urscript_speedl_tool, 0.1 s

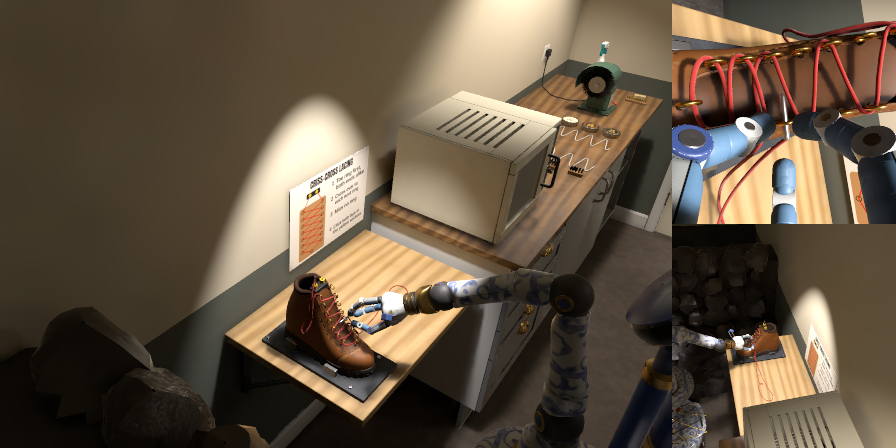R 104 1089 1218, -88 45 14, -13 -51 85, 25, tips 0 -15 147, 13 8 147, -26 15 147. Base. Camera 2038, 3 54 84, 100 -5 0

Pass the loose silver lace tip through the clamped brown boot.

speedl(in_tool([0.013, -0.004, 0.009, -0.12, -0.27, -0.05]), a=5)
rq_move(211)
set_thumb([0.000, 0.000, 0.000])
set_index([0.000, 0.000, 0.000])
set_middle([0.000, 0.000, 0.000])
set_base([0.000, 0.000, 0.00])
